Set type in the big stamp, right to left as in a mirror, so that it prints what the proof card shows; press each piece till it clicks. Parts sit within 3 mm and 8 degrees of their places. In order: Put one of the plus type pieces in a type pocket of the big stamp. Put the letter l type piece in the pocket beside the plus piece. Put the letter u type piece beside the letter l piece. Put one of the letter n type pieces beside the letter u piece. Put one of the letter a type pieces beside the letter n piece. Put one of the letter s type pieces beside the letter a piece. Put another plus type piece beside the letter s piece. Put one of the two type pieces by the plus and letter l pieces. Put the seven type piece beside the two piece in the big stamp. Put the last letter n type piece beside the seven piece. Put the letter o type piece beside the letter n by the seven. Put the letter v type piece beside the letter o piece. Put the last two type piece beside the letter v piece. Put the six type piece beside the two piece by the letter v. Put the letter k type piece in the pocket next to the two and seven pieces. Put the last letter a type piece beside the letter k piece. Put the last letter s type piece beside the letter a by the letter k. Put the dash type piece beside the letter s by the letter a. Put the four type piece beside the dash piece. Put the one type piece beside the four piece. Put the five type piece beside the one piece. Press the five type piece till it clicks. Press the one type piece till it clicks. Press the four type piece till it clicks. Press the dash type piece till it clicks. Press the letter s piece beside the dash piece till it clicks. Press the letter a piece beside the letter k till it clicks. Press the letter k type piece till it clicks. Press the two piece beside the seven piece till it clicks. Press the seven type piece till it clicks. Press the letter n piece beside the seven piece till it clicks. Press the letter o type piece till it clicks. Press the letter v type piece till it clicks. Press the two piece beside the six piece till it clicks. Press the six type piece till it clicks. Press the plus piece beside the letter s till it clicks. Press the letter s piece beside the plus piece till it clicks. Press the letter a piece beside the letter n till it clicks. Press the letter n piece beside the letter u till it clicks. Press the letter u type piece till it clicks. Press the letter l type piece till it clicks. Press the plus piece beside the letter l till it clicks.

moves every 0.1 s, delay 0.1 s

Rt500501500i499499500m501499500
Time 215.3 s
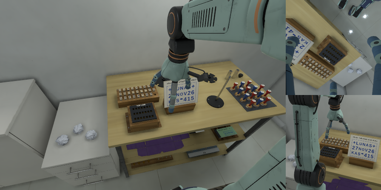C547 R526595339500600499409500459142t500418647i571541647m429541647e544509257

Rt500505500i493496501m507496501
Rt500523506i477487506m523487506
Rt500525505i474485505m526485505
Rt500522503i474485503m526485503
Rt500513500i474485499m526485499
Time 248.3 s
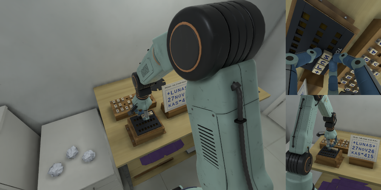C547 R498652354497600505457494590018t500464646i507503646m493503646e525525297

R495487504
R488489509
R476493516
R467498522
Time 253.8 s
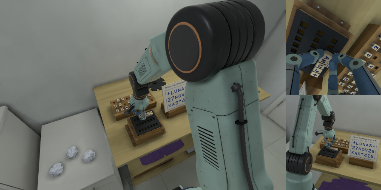C547 R495651352496600504458495591012t500470647i506502647m494502647e525525297

R500503500
R500502500
hold
R500500500500499500500
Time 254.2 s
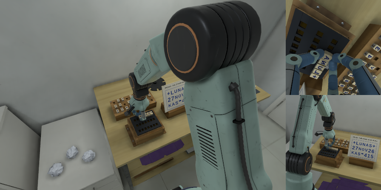C547 R495652352496600504458495591012t500470647i506502647m494502647e524525297

hold
hold
Rt500495500i501502500m500501500
Rt500496499
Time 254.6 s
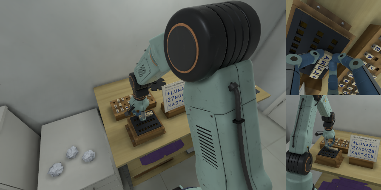C547 R495652353496600504457495590012t500470647i506502647m494502647e524525297

hold
Rt500495499i499500499
Rt500496501
Rt500498501
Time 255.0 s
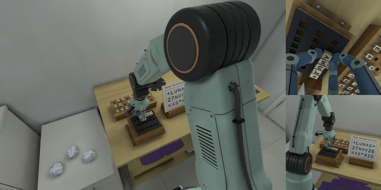C547 R495652353496600504457495590018t500466646i508504647m493503647e524525297

Ri498500499m501500499
Rt500501500
hold
Ri498500499m501500499
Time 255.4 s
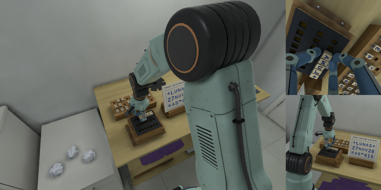C547 R495652353496600504457495590019t500464647i507504647m493503647e524525297

hold
hold
R500494500m502500499
R499488500
R494487503
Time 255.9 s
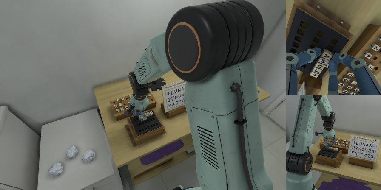C547 R495650353496600504457495590019t500464647i507504647m493503646e525525297

R487489508501501500500
R476493516
R467498522
R463500524501500500500
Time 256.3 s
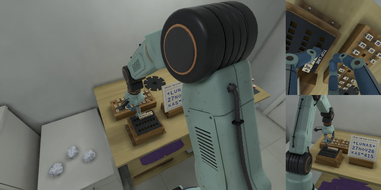C547 R487646358496600505458494591019t500464647i507504647m493503646e523525297

R463500524
R464500524
R463502524501500500500
R464506523502501500500
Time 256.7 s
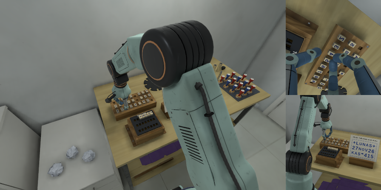C547 R471646368497600505458494591019t500464647i507504647m493503646e514534304

R467512522
R476519516
R485524509502500501500
R493522504
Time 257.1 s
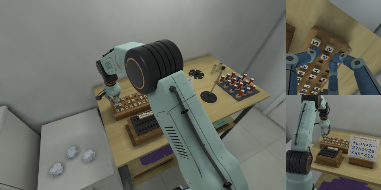C547 R457654376497600507459492591019t500464647i507504647m493503646e505548311

R498517501
R500511501
R501507500
hold
